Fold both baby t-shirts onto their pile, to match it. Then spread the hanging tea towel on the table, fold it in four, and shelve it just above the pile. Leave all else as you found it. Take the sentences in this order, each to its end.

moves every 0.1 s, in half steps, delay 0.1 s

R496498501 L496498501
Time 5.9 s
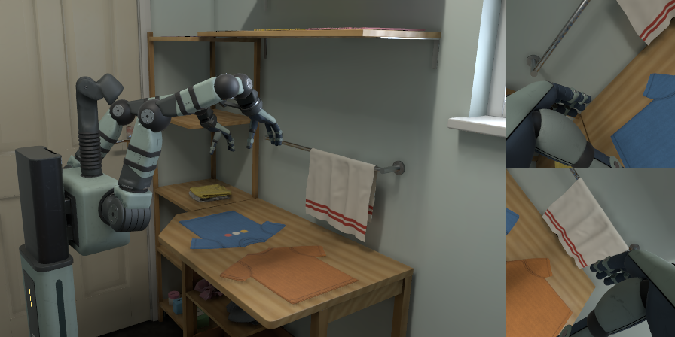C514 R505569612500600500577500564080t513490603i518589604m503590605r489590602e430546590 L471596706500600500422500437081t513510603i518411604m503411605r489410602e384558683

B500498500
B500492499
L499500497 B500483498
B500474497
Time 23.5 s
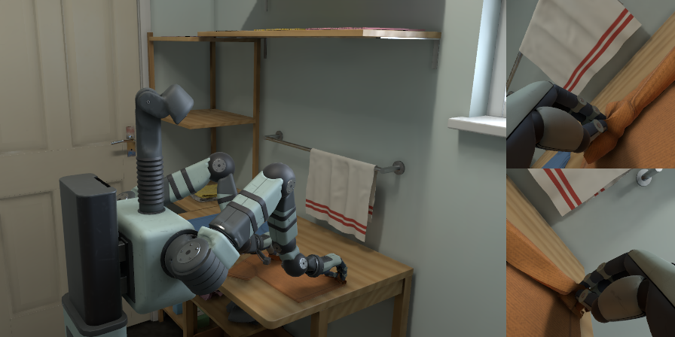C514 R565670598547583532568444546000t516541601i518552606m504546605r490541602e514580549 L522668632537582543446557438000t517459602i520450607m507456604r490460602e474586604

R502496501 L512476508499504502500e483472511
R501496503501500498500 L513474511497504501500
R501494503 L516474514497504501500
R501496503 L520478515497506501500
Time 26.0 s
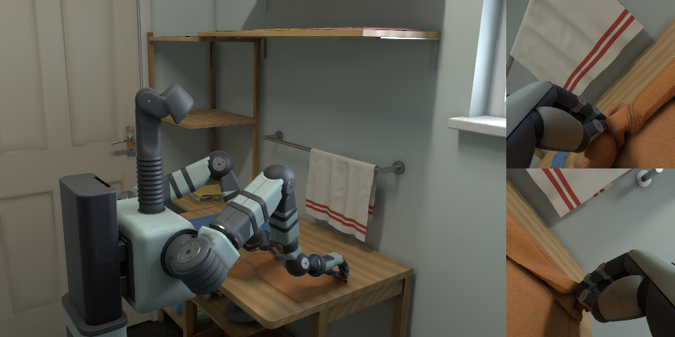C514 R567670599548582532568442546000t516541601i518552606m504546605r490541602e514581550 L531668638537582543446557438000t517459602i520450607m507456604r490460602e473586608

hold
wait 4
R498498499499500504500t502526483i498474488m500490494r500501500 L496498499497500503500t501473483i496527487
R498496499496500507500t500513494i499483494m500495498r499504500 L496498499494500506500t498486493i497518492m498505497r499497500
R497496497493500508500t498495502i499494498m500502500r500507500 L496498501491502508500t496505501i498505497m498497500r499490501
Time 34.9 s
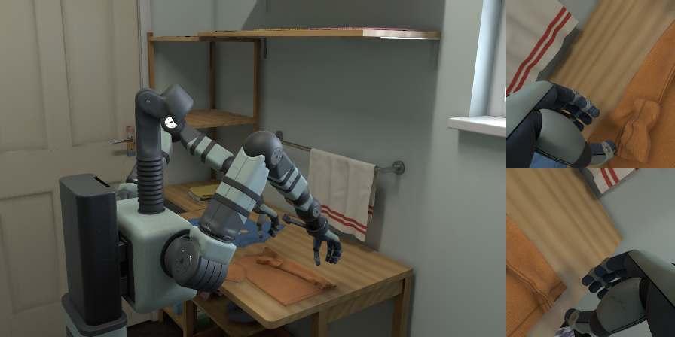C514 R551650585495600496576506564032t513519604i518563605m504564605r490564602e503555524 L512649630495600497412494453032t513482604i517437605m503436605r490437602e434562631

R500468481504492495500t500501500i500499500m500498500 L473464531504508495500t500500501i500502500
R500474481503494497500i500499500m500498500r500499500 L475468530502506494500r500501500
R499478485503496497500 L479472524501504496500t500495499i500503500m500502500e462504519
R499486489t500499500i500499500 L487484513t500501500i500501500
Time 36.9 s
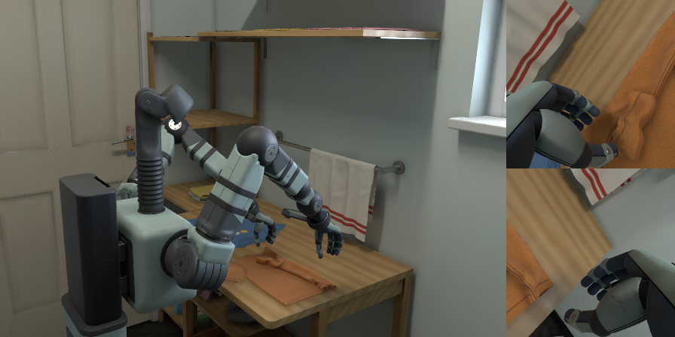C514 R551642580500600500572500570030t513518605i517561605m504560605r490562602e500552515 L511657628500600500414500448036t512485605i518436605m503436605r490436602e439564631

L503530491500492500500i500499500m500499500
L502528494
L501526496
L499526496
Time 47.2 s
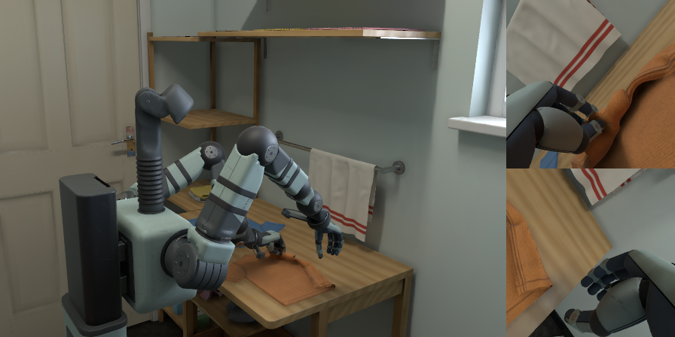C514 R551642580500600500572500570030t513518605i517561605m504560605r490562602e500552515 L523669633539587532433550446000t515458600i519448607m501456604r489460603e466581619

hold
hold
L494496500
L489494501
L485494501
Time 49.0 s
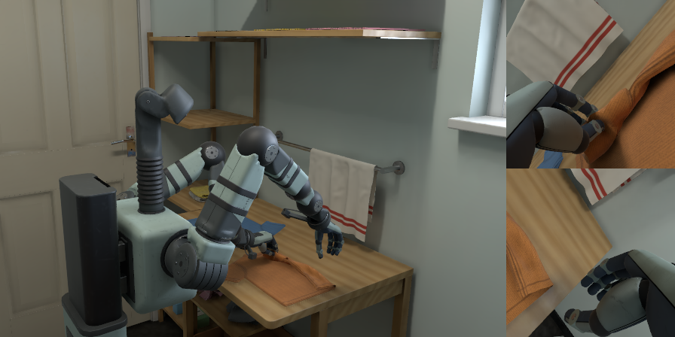C514 R551642580500600500572500570030t513518605i517561605m504560605r490562602e500552515 L517669634539587531433550445000t515457600i519448607m501456604r489460603e466581619

L497498501496500507500t502480488i498525489m503506497r500498500
L498498499493500508500t499498499i498513495m502499500r500493500
L499496497493500508500t498509504i499506498m502497501r500493500
L499496497493500508500t497515504i500502498m501493501r500490500
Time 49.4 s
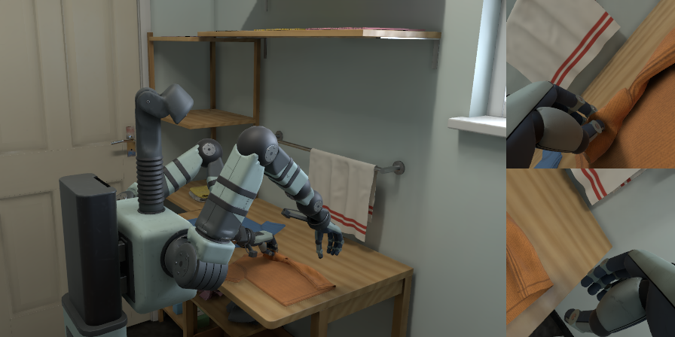C514 R551642580500600500572500570030t513518605i517561605m504560605r490562602e500552515 L517669634536589529431546444000t515458600i518447607m502456604r490459602e463579622

L498496499493500508500t497514504i500504499m501496501r500496500
L498494499493500508500t498514502i500499499m501494500r500495500
L498494499492500510500t499504500i500499500m500499500r500499500
L496496499492500510500t500503500i500496500m500497500r500496500
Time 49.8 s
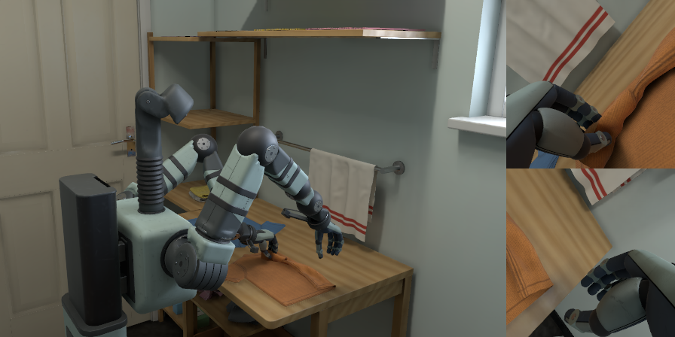C514 R551642580500600500572500570030t513518605i517561605m504560605r490562602e500552515 L517669633530592524428538442010t512473605i517451605m504449605r489450602e459576625

L496494499493500508500t500498499i500498500m499500500r500499500
L496490499490498511500t500502500i500495500m500496500r500495500
L496486499487496514500t501500500i500499500m500499500r500499500
L495476496486496516500t500504500i500496500m500496500r500496500
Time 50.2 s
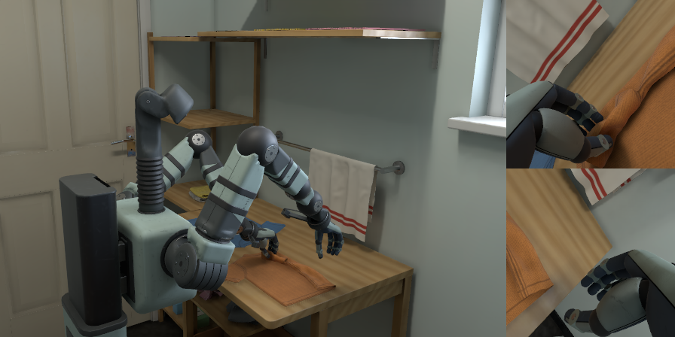C514 R551642580500600500572500570030t513518605i517561605m504560605r490562602e500552515 L516668633522596519426529439015t512475605i517447605m503447605r489447602e455574628

L495470496486498516500t500501500i500499500m500499500r500499500
L493464496486496516500t500504500i500495500m500496500r500495500e466482514
L491460495486496516500t500501500i500499500m500499500r500499500
L489456494486496516500t500503500i500497500m500497500r500497500
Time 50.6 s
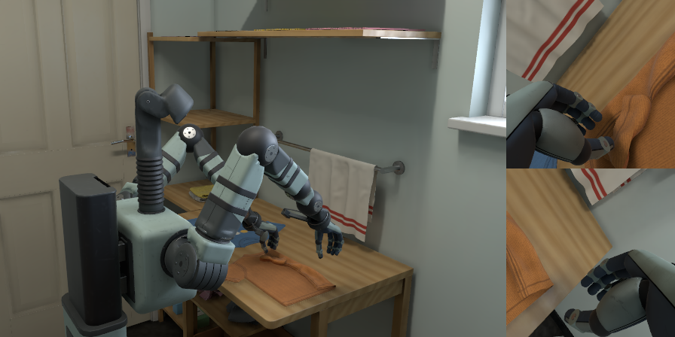C514 R551642580500600500572500570030t513518605i517561605m504560605r490562602e500552515 L515662632510599509425514435021t512477605i518444605m503444605r489444602e448569630

L491456495487496514500
L493470496
hold
hold
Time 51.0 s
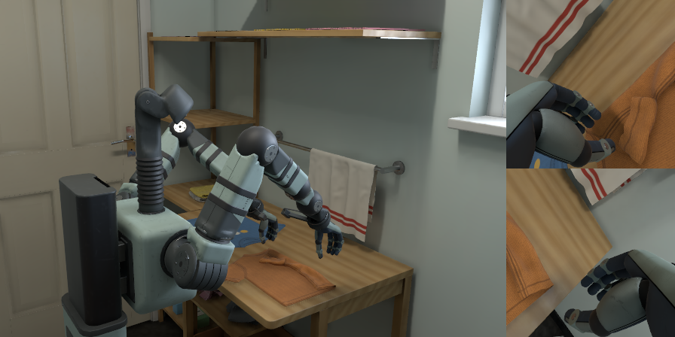C514 R551642580500600500572500570030t513518605i517561605m504560605r490562602e500552515 L513654631501600500426501433026t512480605i518441605m503441605r489441602e442565630

hold
B495500500
B483500500
L495498496500500500500 B468500500
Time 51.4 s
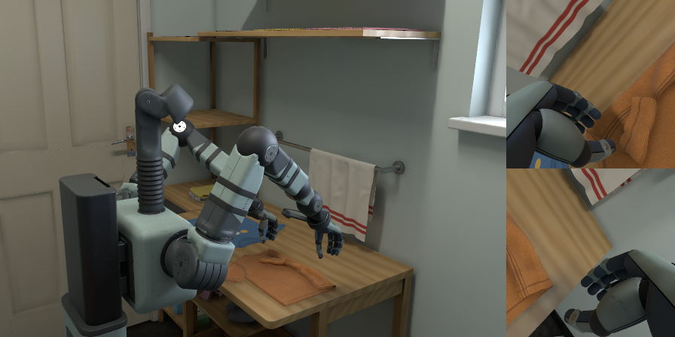C514 R551642580500600500572501570030t513518605i517561605m504560605r490562602e499552515 L513654631500600500426501433026t512480605i518441605m503441605r489441602e442565630

B460500500
L491492495 B462500501
B475500501
hold
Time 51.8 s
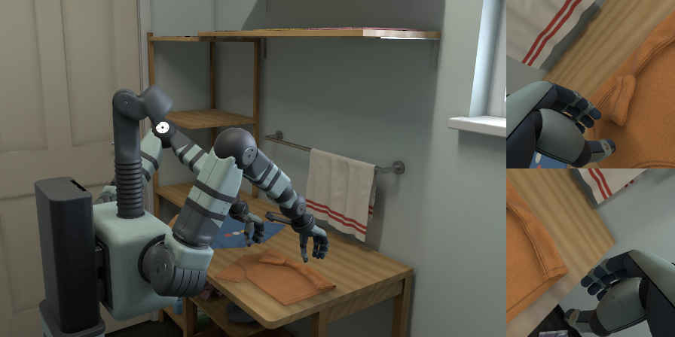C514 R539641572500600500572500570030t513518605i517561605m504560605r490562602e487551506 L501653623501600501426501433026t512480605i518441605m503441605r489441602e429565621

hold
hold
hold
hold
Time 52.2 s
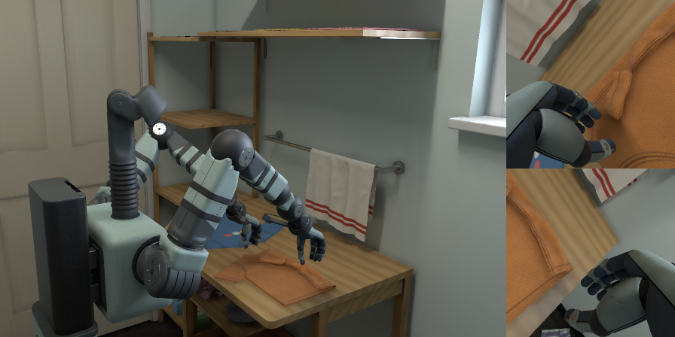C514 R538642571499600499571501570030t513518605i517561605m504560605r490561602e486552506 L500655622500600500426500433026t512480605i518441605m503441605r489441602e428566621

hold
hold
hold
hold
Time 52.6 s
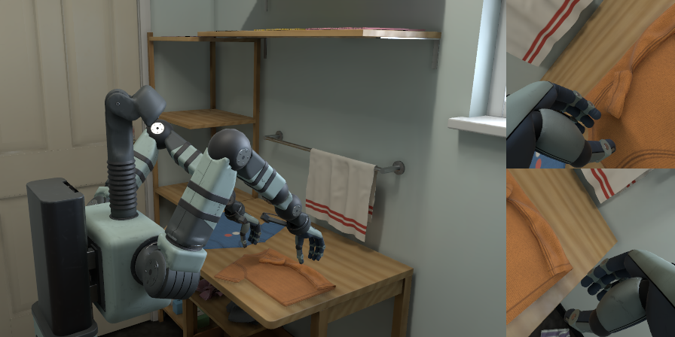C514 R536641570500600500571500570030t513518605i517561605m504560605r490561602e486552505 L498654621500600500426501433026t512480605i518441605m503441605r489441602e428565620

hold
R492504497500502500500 L492500493500498500500
R490512499r500499500 L489504488500494500500
R487518500500504500500 L486508485500492500500
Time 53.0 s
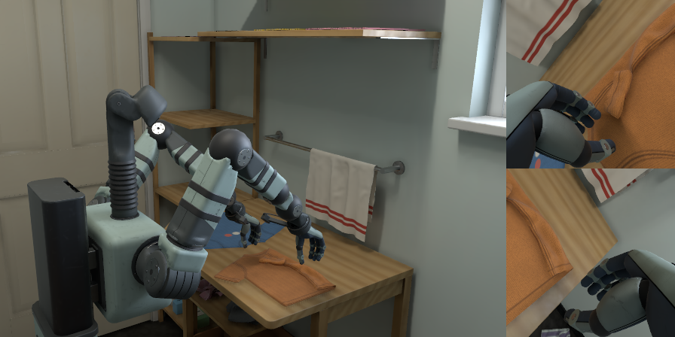C514 R537642570500600500572500570030t513518605i517561605m504560605r490561602e486552506 L499654621500600500426500432026t512480605i518441605m503441605r489441602e428565620

R485522499500504500500t500501500i500499500m500499500 L484510484500492500500
R484524499501506498500 L483512482500492500500
R484526499501506498500r500499500 L482512479500490500500t500499500i500501500m500501500r500501500
R481528500500506500500i500499500 L481512476500490500500
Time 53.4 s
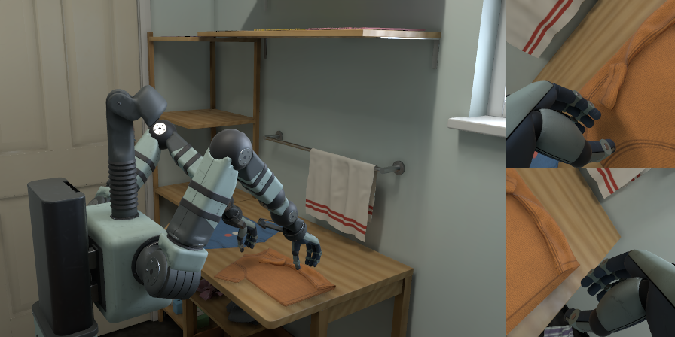C514 R534647570500600500574500567029t513519605i517560605m504560605r490561602e486552508 L495656618500600500431500428026t512480605i518441605m503441605r489441602e430565618

R481528500500506500500t500501500m500499500r500499500 L479512476500488500500
R481528500500506500500 L479514476500488500500
R481528500500506500500t500501500i500499500r500499500 L479514476500488500500
R481530500500506500500 L479514476500490500500
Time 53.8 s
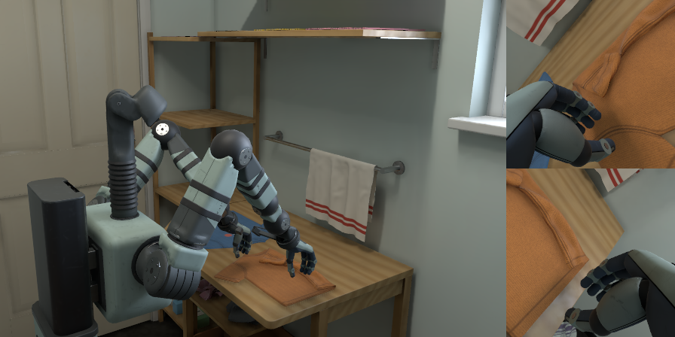C514 R530653570500600500577500564027t513519605i517559605m504559605r490560602e486553513 L491659613500600500437500422025t512479605i518442605m503442605r489442602e433564614

R481528500501506498500t500501500i500499500m500499500r500499500 L478514478500490500500
R481528500501506498500 L478514478500488500500
R481526500500506500500t500501500i500499500r500499500 L480512478500488500500r500501500
R484524499500506500500 L482510479500490500500
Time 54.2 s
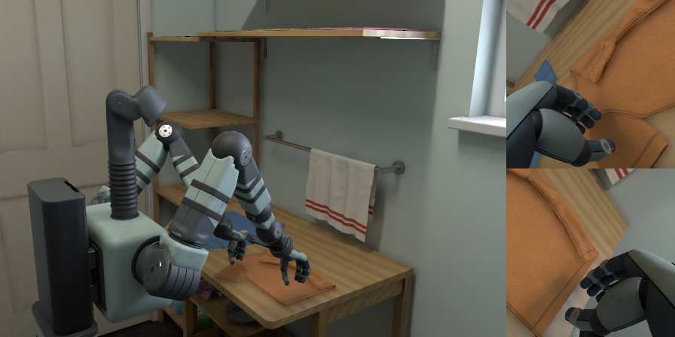C514 R527659570500600500580500560025t513520605i517558605m504558605r490559602e486555518 L487663608500600500444500417025t512479605i518442605m503442605r489442602e437565609

R485520499t500501500m500499500 L485510482500492500500
R487518500500504500500 L486510485500494500500
R487516500500504500500 L487508487500494500500
L491504490
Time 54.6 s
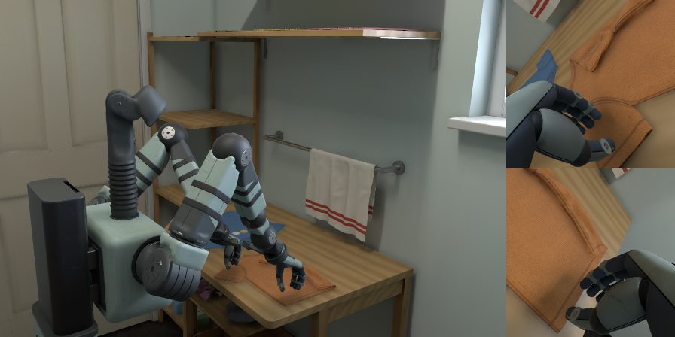C514 R524664570500600500582500557024t513521605i517557605m504557605r490558602e486557523 L484665604500600500449500414025t512479605i518442605m503442605r489442602e440565605

hold
hold
hold
R498502499 L500500500
R498506499 L498506499
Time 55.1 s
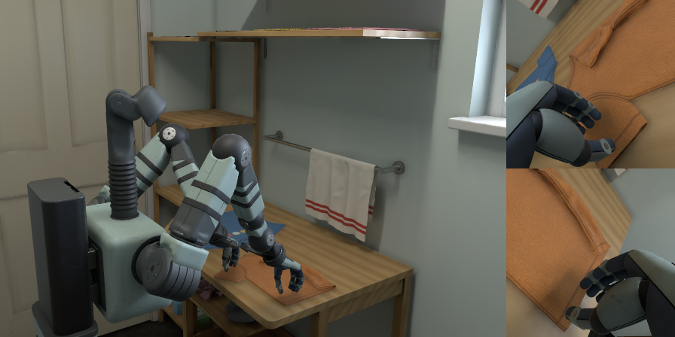C514 R523666570500600500583500556023t513521605i517557605m504557605r490558602e485558524 L483666603500600500450500413025t512479605i518442605m503442605r489442602e440565604

R498510499 L499510497
R498512499 L497512497
R499512497 L499510497
R498510499 L499510497
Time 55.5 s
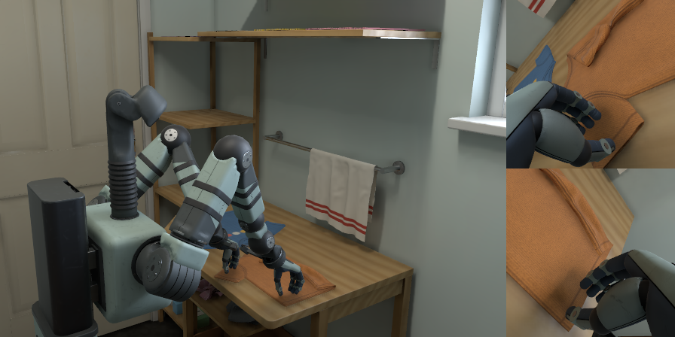C514 R523668570500600500583500556023t513521605i517557605m504557605r490558602e486559525 L483668603500600500450500413025t512479605i518442605m503442605r489442602e442566603

R498510499 L499510497
R498510499 L496510499
R498510499 L496510499
R498510499 L497510497
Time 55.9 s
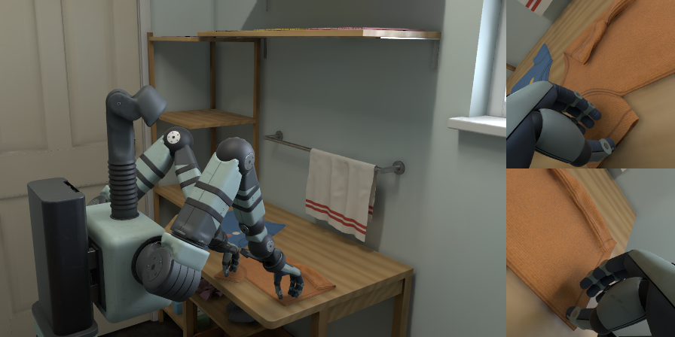C514 R523670570500600500583500556023t513521605i517557605m504557605r490558602e488560527 L483670603500600500450500413025t512479605i518442605m503442605r489442602e444568603

R498510499 L499510497
R498510499 L499510497
R498510499 L499510497
R498510499 L497510497
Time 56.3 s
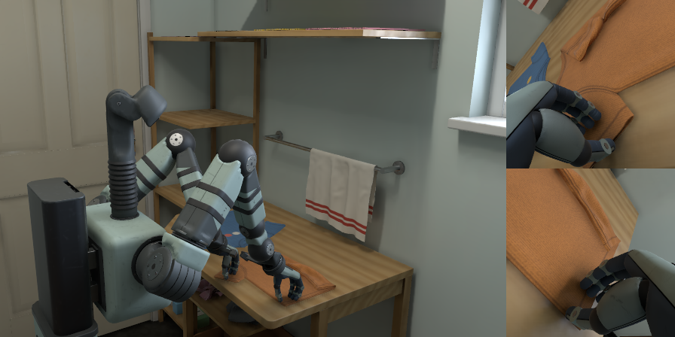C514 R523673570500600500583500556023t513521605i517557605m504557605r490558602e489562528 L483672602500600500450500413025t512479605i518442605m503442605r489442602e445569602

R496508499 L496508499e509512503
R498498499 L498498499m500501500e499500502
R498498499 L500496500i500501500
hold
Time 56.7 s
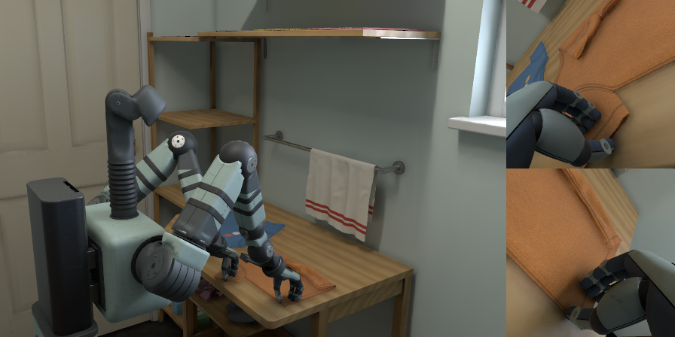C514 R523673570500600500583500556023t513521605i517557605m504557605r490558602e489562529 L483674602500600500450500413024t512479605i518442605m503442605r489442602e446570602

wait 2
Rm499501500
R498500499
R498502499 L498500499
R498504499i501500501 L498502499
L498504499
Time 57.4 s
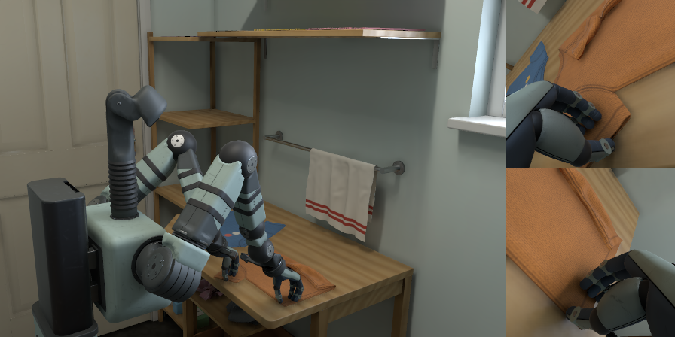C514 R523673570500600500583500556023t513521605i517557605m503557605r490558602e489562529 L483673602500600500450500413024t512479605i518443605m503443605r489442602e446570602

Rm501500501 L498506499
L498506499
R498506499t500502500i500499500m501499501r500498500 L498506499500500500500t500498500i500501500m500501500r500502500
Rm500498500 Lt501495499r500504500
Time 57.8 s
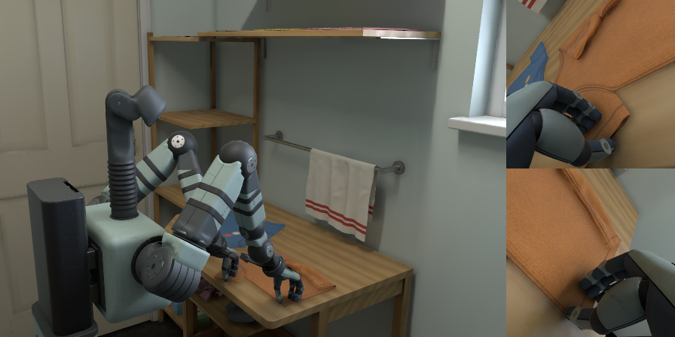C514 R523673570501600500583499556023t513521605i518557606m504557605r490558602e489563529 L483674602500600500450500413023t512479605i518443605m503443605r489442602e447570602

R498504499t500503500i500497500m500498500 L500504500t501487497i500506499m500503500r500505500
R500504500t500505499i500496499m500498499r500496500 L499504502t502477492i500512497m500506498r500504500
Rt501513497i499491498m500496499r500493500 L499504502t503470486i499518494m500509497r500503500
R498504499t502521493i499487496m500494498r500493500 L499504502t503474486i499516493m500509496r500503500
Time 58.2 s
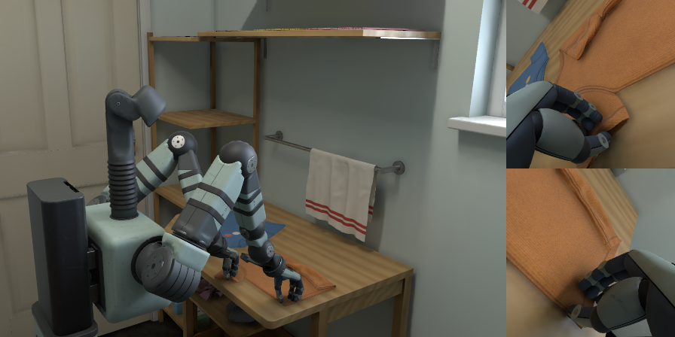C514 R523673571501600500583499556019t513523605i518555606m504555605r490556602e489563529 L483674602501600501450501413013t513472603i518446605m503445605r489447602e447571602

R498504499t503525489i499485494m500492497 Lt503482490i499514494m500507498r500503500
R499504502t503522488i500486494m500492497r500496500 L499502502r500503500
R501502503t503521489i500486494m500494498 L499504502t504481489i500516493m501506498r500503500
Rt503522488i499485494m500495499 L499504504t504480489i500518493m501507498r500503500
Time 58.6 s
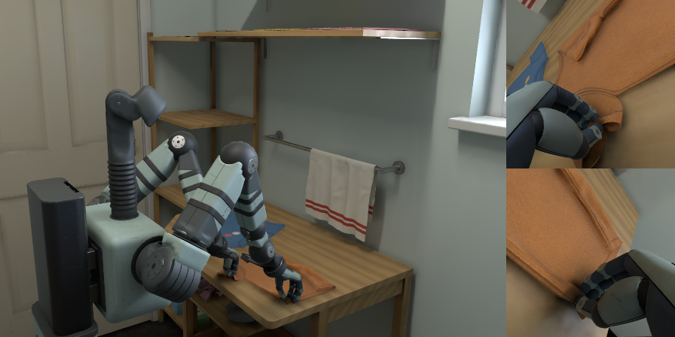C514 R523674571500600500583500556000t514536601i517548604m504548603r490548602e490563529 L483674603501600500450500413000t512460599i516450604m503452603r489451602e447571602

R502504501t504524486i498483493m500494498r500498500 L499504504t505479487i501519492
R502504501t504525485i498482492m500493497r500498500 Lt505477486i500520492m500508497
R502504501t506526484i500480491m501492497r500497500 L502506501t504477485i496519491m500509496r500502500
R503504499t507528482i502478490 L501506503i498520491
